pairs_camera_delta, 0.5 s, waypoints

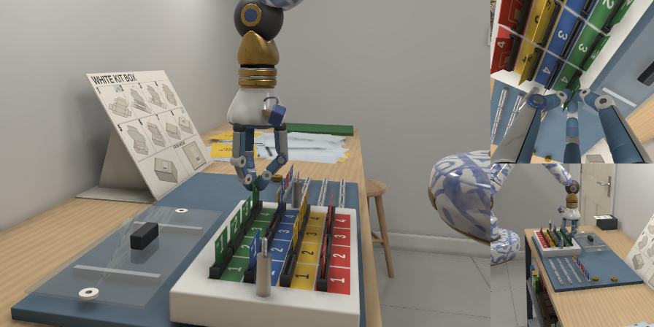R 15 29 758, -2 98 20, -98 -6 21, 0, tips 0 -8 146, 6 4 146, -6 4 146. Base. Camera 298, 2 -98 -21

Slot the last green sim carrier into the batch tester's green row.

position x=-1 y=+16 z=+3 rotation rx=+0.1 ry=+0.1 rz=-0.4 thumb thumb_x=+0 thumb_y=+10 thumb_z=-5 index index_x=-13 index_y=-8 index_z=-8 middle middle_x=+11 middle_y=-7 middle_z=-8 | base forward=+0 left=+0 turn_left=+0.0
